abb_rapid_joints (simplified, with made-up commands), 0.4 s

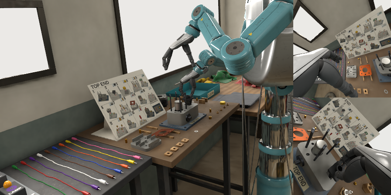R joints 9 14 -38 110 -13 -82 52, 407 -124 127, 2 1 -100, 98 -21 2, 17, tips 15 32 124, 23 65 124, 6 63 125. L joints 47 26 -48 124 25 -108 57, 435 118 329, 0 0 -100, -100 0 0, 96, tips 15 12 123, 21 -106 124, 4 -106 125. Torso joints 509. Base. Camera 410 1212 498, 16 -95 -26, -99 -14 -10
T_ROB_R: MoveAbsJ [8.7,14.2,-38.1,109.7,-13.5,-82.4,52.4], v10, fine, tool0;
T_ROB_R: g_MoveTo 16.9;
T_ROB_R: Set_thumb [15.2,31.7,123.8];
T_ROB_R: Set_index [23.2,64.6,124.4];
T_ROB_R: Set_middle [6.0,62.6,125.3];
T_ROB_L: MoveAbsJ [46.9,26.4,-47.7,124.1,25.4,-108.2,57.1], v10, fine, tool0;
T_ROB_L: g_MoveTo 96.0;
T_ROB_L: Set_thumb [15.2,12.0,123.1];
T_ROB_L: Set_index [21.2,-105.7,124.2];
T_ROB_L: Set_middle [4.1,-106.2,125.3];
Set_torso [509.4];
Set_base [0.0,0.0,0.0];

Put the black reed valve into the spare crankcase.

T_ROB_R: MoveAbsJ [8.6,14.1,-38.1,109.2,-13.7,-81.8,52.7], v10, fine, tool0;
T_ROB_R: g_MoveTo 2.3;
T_ROB_R: Set_thumb [14.3,47.9,118.7];
T_ROB_R: Set_index [22.7,61.0,123.4];
T_ROB_R: Set_middle [5.6,50.8,120.4];
